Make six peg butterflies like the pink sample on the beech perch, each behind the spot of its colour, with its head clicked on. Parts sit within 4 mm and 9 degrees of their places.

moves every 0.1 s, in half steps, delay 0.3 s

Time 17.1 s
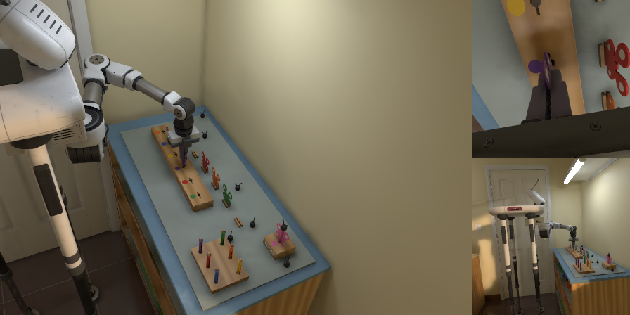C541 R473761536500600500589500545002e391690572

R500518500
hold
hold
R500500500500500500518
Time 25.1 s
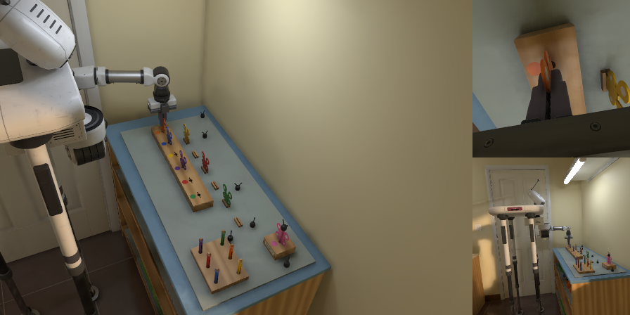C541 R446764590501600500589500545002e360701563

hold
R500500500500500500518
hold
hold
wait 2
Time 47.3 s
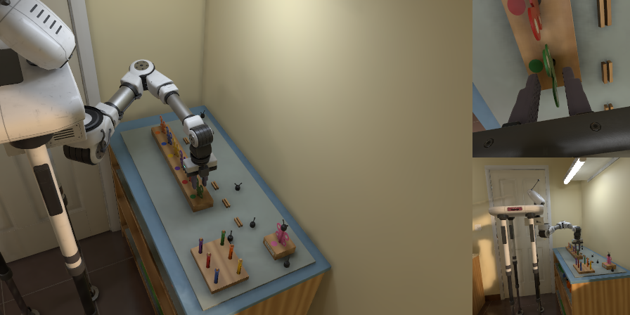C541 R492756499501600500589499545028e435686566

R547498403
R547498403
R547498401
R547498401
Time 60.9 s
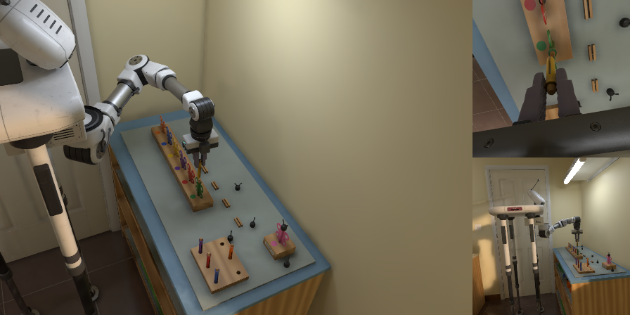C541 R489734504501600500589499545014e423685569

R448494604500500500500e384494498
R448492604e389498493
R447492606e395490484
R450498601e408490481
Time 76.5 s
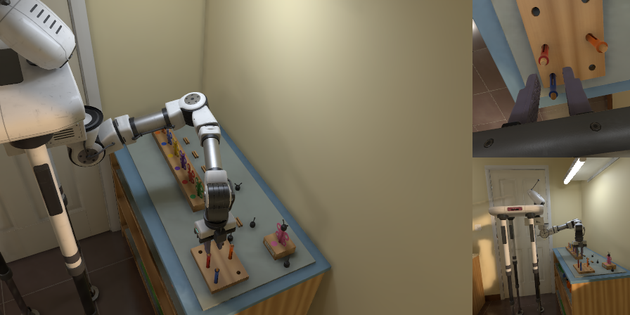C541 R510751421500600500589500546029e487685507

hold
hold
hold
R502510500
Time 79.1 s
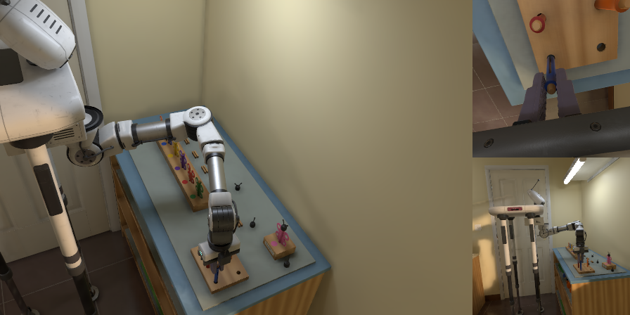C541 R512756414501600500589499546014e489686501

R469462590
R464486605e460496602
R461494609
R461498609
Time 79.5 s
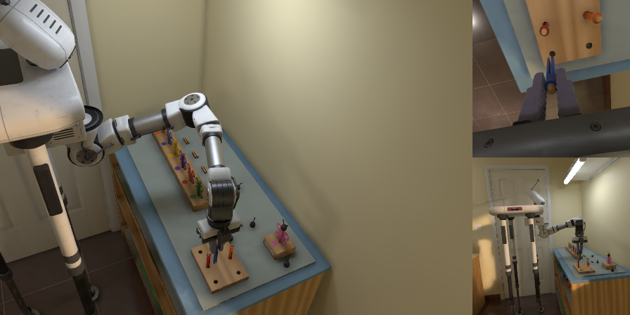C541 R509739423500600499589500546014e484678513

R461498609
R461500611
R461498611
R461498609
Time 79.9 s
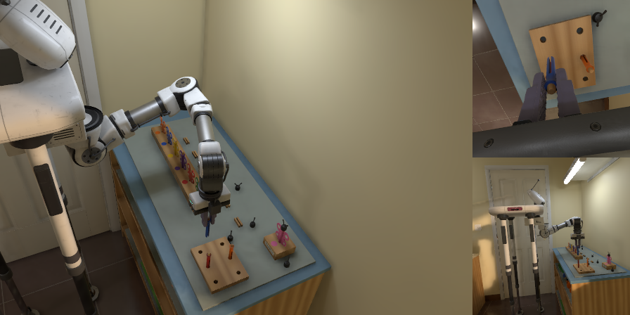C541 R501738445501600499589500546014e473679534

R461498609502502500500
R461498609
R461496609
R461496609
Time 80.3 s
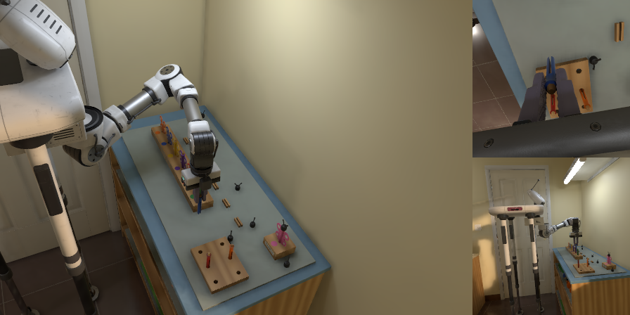C541 R493737467501600499589500546014e455680553

R461496609500500502500
R461498609
R461498609e385538539
R461496609
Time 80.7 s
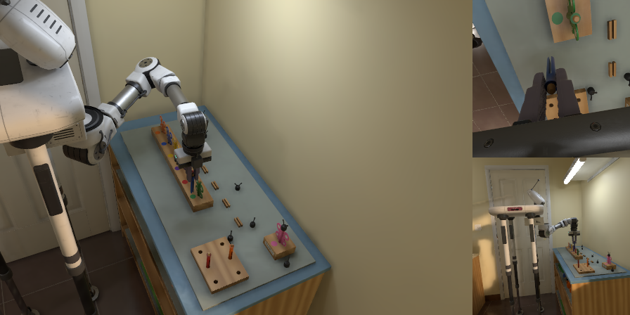C541 R484736489501600499589499546014e432685566

R461496609e379510516
R461496609e377490503
R461496609e385494496
R461496609e390488487
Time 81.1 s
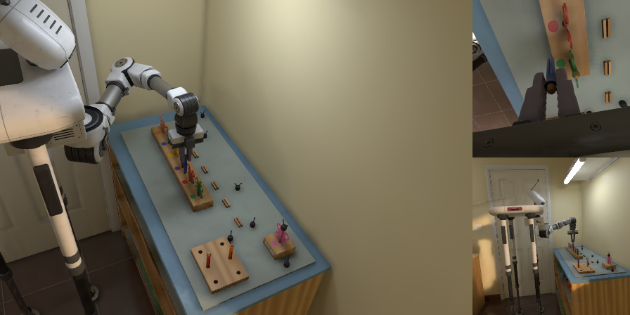C541 R476736511501600499589500546014e408691573

R461496609e399490483
R459496608e414502482
R461496609e423496479
R461496609e431482475
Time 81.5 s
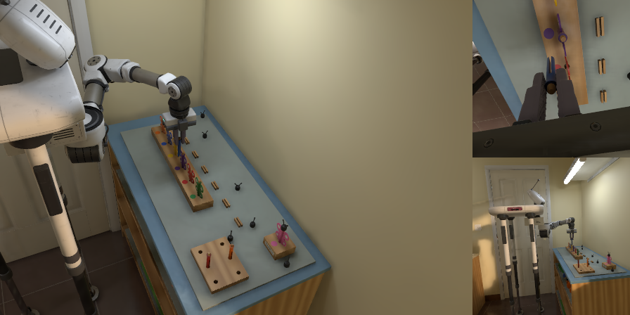C541 R469735534501600499589500546014e385689570

R461496607e443488477
R463500599
R469506588
R479516559
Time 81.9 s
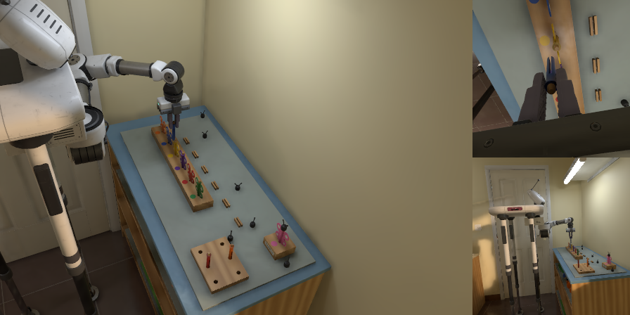C541 R460734556500600499589500546014e371688566

R488522532
R496518511
hold
hold
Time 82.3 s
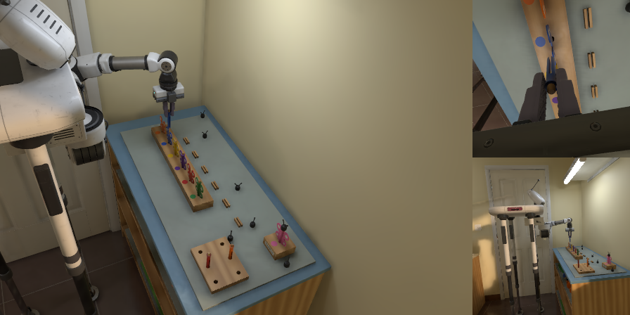C541 R455736571500600500589500546014e366691565

hold
hold
R502510500498502500500
R502522502498504498500
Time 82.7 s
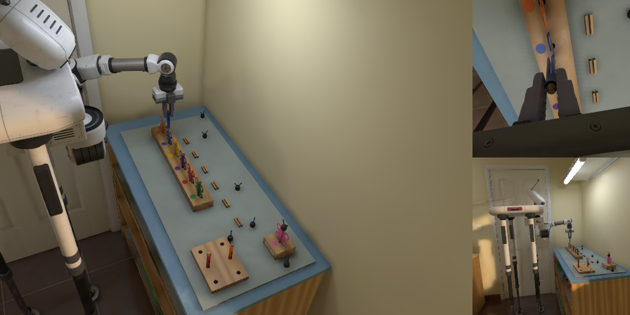C541 R454738572500600500589500546014e366692565

R502534502
R500540500
R500538500
R500532500
R500536500
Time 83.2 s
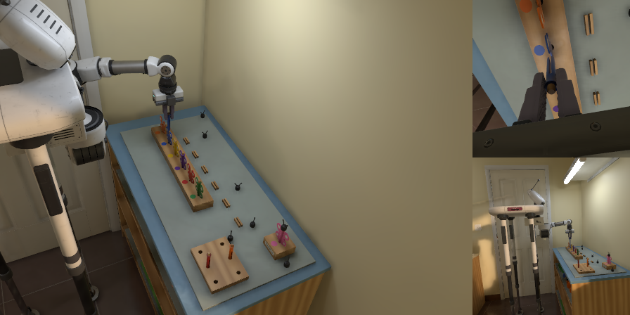C541 R455742573501600499590499544014e365695565

R500546500
R500548500
R500542500
R500536500
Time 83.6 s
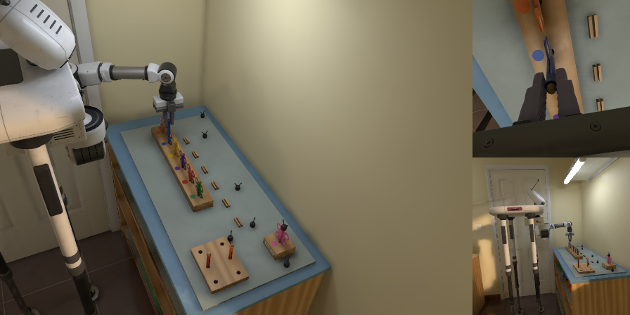C541 R455750572501600499590499544014e365699565

R500532500
R498520500
hold
hold
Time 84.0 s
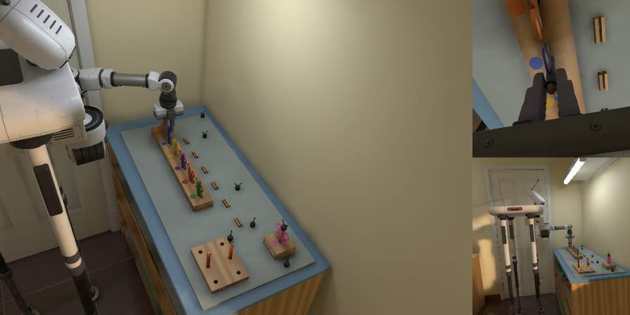C541 R455759572502600499590499544014e365703565

hold
R500504500500500502515
hold
hold
hold
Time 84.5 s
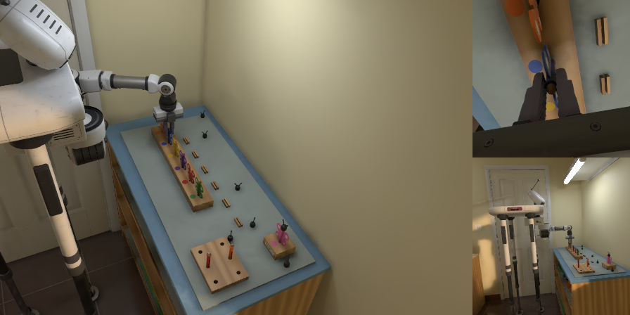C541 R455760572502600499590498544014e364703565

hold
hold
R500490500
R500472500
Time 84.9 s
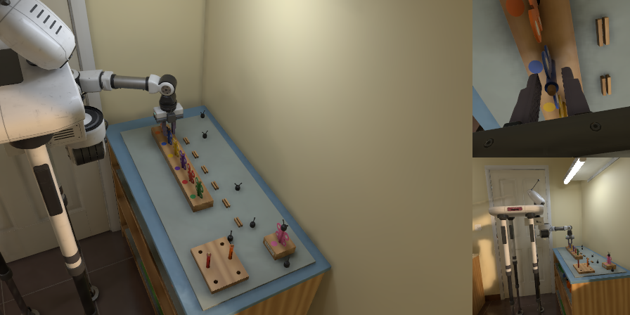C541 R455760572501600499590499544029e365703565

R504452491
R510438471
R521446441
R531468412
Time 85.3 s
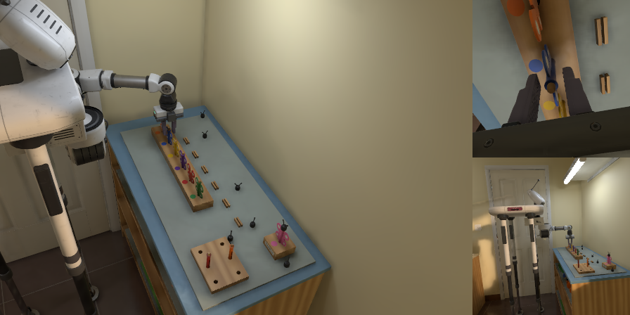C541 R455757572501600499590499544029e365701565

R537490393
R540500387500498500500
R540504385
R540504385
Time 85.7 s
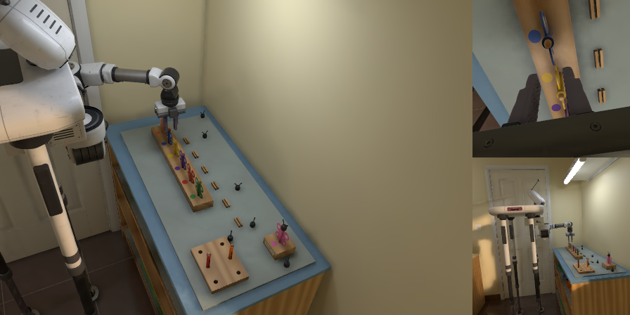C541 R459748559501600499590499544029e371695567

R540504385
R540504385
R540504385e612488509
R540502387
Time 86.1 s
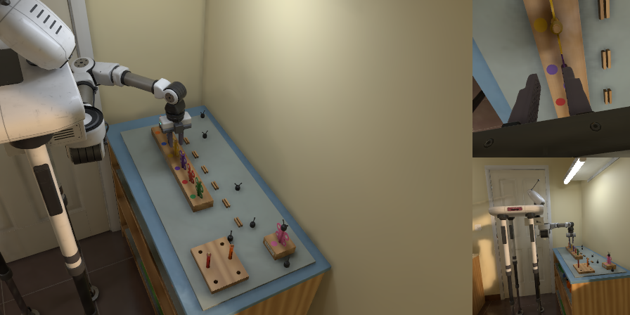C541 R467748535501600500589499545029e387691571

R540502385
R538504385
R540504385
R540502385500498500500
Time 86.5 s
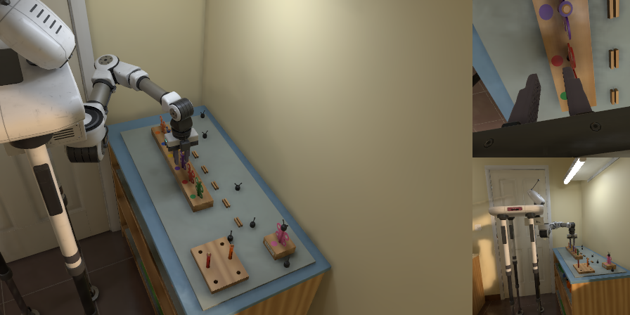C541 R476749512501600500589499545029e411688572

R540502385
R540502385
R538504385
R538502385
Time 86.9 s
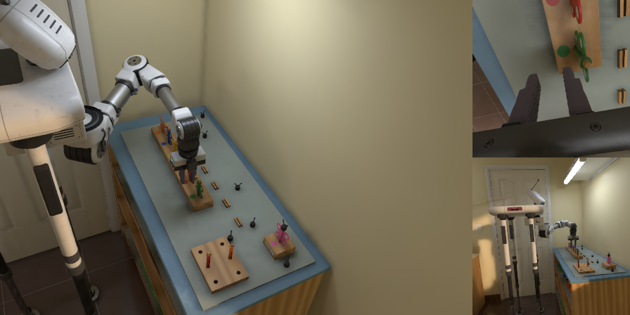C541 R483750488500600500589500545029e439683563

R538502385
R540502385
R538502387e585506404
R538502387e576508402
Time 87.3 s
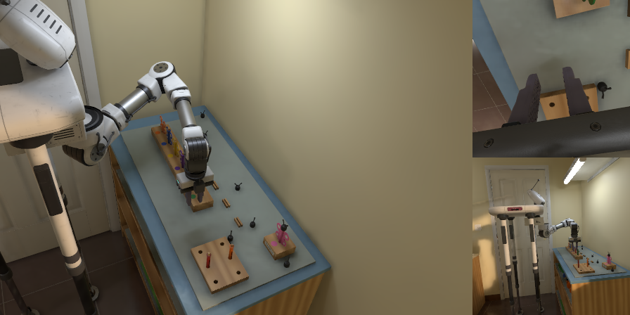C541 R491750465500600500589500546029e463681546

R537504391e565510402
R535506399
R527512420
R518520448
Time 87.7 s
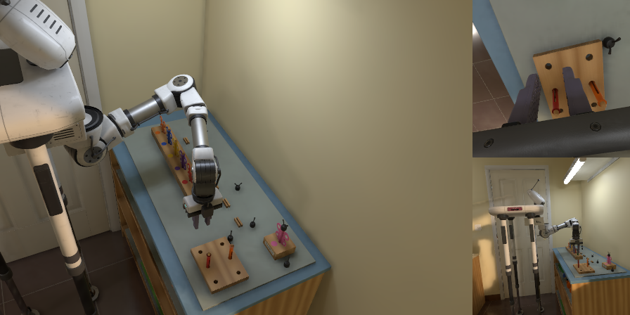C541 R499751442500600500589500546029e479682526

R509520473
hold
hold
hold
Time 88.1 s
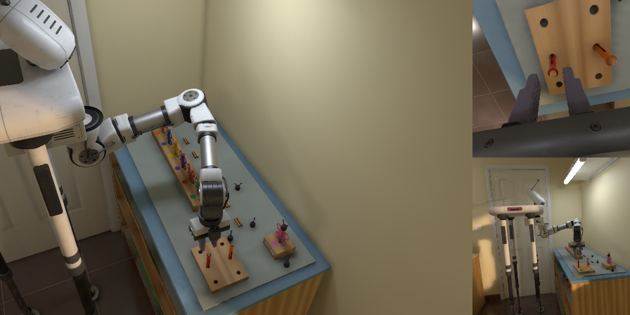C541 R504754427500600500589500546029e485684514

hold
R502510500
R502522502500498500500
R500532502
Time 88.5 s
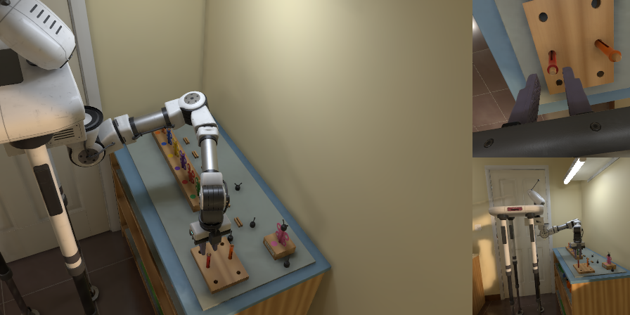C541 R504755427500600500589500545029e485684514

R500536500
R500536500
R502530500
R500518500
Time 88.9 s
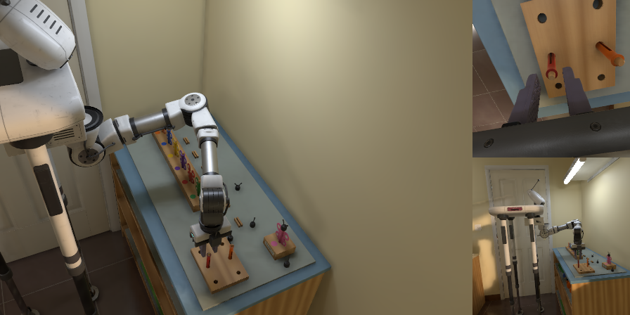C541 R504759427500600500589500546029e486687514

hold
hold
R500500500500500500472
hold
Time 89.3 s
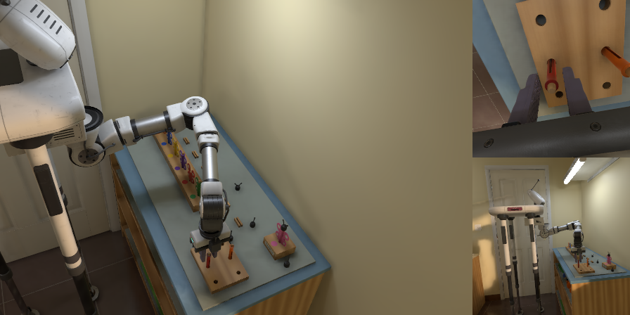C541 R505765427500600500589500546029e487689514

hold
hold
hold
hold
R500498500
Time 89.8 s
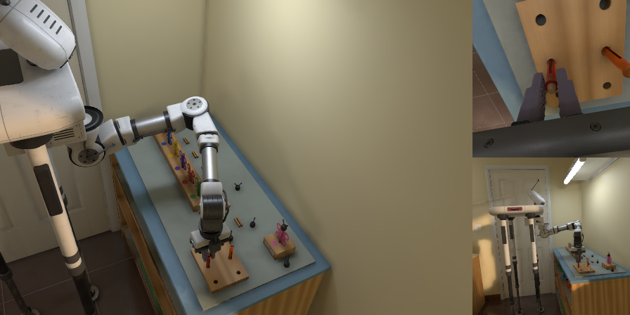C541 R505765427500600500589500546014e487689514

R500484500
R499466504
R494446519
R488438541
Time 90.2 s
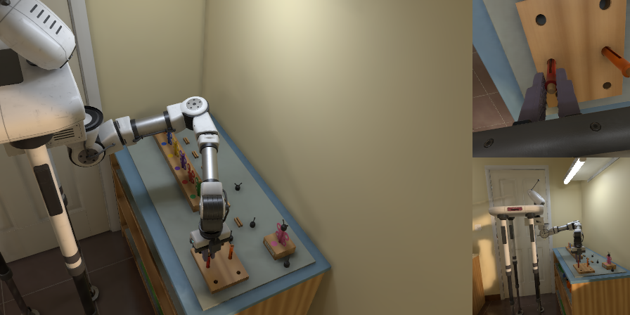C541 R505764427500600500589500546014e486689514

R483442570
R476456593
R474466605
R473470609
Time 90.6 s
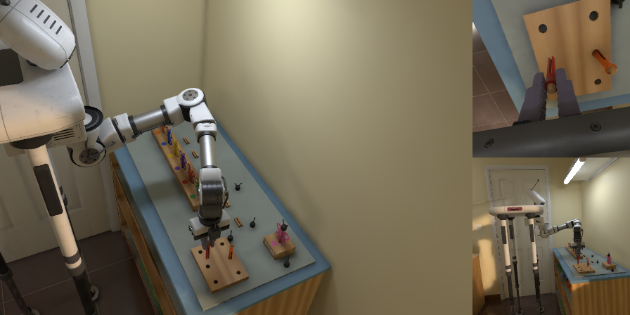C541 R503752435501600499589500546014e481682522

R473472609
R474472607
R474472607
R474472607500502500500
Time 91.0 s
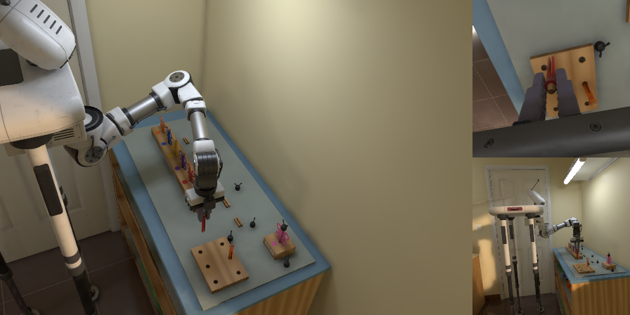C541 R497745457501600499589500546014e467679541

R474472607
R473472609
R473470609502500502500e400514554
R472472607
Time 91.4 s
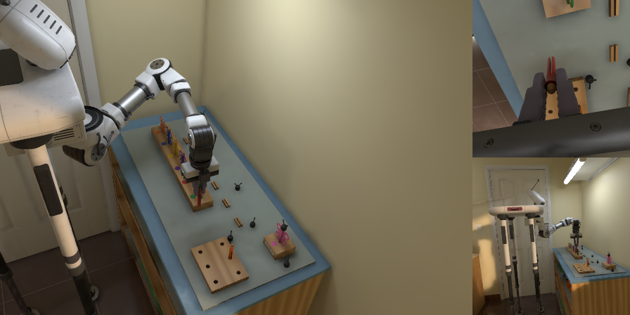C541 R492739478501600499589500545014e447679557

R474472607
R474476605
R475490597
R480508584
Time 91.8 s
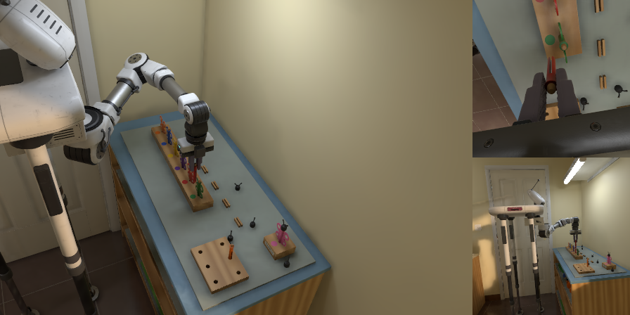C541 R486733501501600499589500545014e426682567

R488524553
R496534522
R499526504
hold
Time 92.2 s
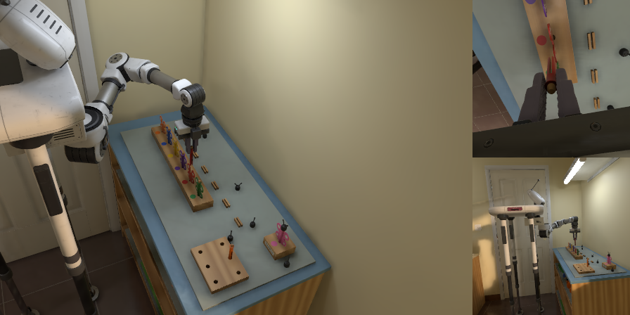C541 R482734517500600499589500546014e411687571

hold
hold
R502510500498502500500
R502522502498504502500
R502534502
